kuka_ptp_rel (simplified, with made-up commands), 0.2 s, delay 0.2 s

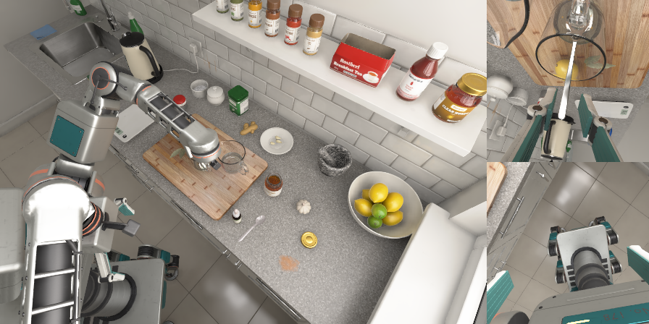R joints 142 2 -77 86 -94 130 -132, 339 53 301, 0 0 -100, 0 -100 0, 144. L joints 151 37 -137 102 -134 152 92, 476 448 175, -27 62 -74, -91 -41 -1, 32. Torso joints 208. Camera 632 -123 937, 2 52 -85, 100 -8 -2

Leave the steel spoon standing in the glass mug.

R: PTP_REL {A1 -0.03, A2 0.03, A3 -0.05, A4 -0.03, A5 -0.01, A6 0.00, A7 -0.08}
R: GRIP(144.0)
L: PTP_REL {A1 2.95, A2 -2.14, A3 -0.95, A4 -0.53, A5 1.59, A6 1.48, A7 -2.31}
L: GRIP(40.8)
